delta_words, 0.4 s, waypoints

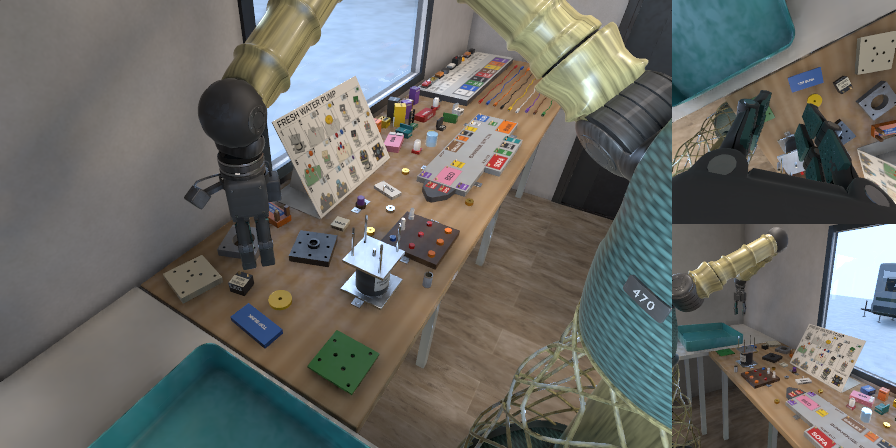R -133 457 512, 0 100 0, -24 0 97, 44. Base. Camera 744, 0 63 78, 100 0 0

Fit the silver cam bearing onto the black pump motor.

R right 0 tipaway 0 B500500354
